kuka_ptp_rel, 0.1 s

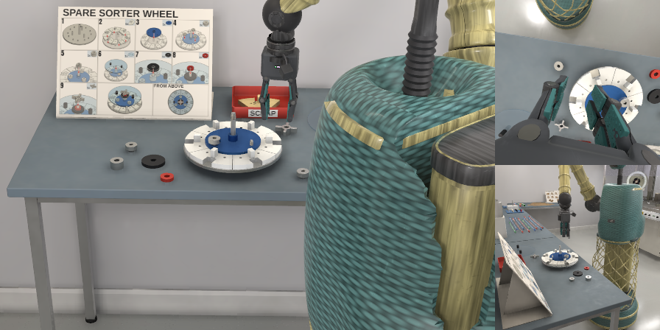R joints 154 16 14 123 -33 -39 79, 609 -195 166, 1 0 -100, 72 70 0, 45. Torso joints 617. Base. Camera -723 932 958, 69 -54 -47, -61 -79 2

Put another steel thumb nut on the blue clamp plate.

PTP_REL {A1 -0.14, A2 2.99, A3 0.40, A4 2.04, A5 -5.17, A6 -0.17, A7 -7.22}
SET_torso({t1 0.9})
